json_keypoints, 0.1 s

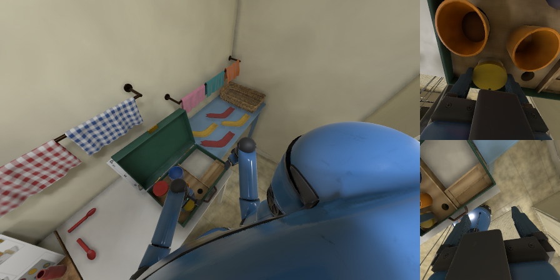R 398 -352 219, 17 0 -99, 0 -100 0, 94. L 372 -38 73, -10 -4 -99, 39 -92 0, 73. Base. Head -29 51. Camera 132 -37 925, 53 -31 -79, -49 -87 1
{"right": {"points": [377.3, -351.6, 337.0, 397.9, -295.1, 218.6, 397.8, -409.0, 219.0]}, "left": {"points": [383.6, -33.0, 192.4, 390.3, -80.9, 73.0, 353.4, 5.0, 73.1]}, "base": [0.0, 0.0, 0.000], "head": [-0.513, 0.888]}

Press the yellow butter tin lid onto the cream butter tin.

{"right": {"points": [377.5, -351.5, 336.8, 398.1, -295.1, 218.3, 398.0, -409.0, 218.8]}, "left": {"points": [383.9, -33.1, 186.9, 388.7, -76.5, 67.6, 355.8, 0.3, 67.6]}, "base": [0.0, -0.1, 0.000]}
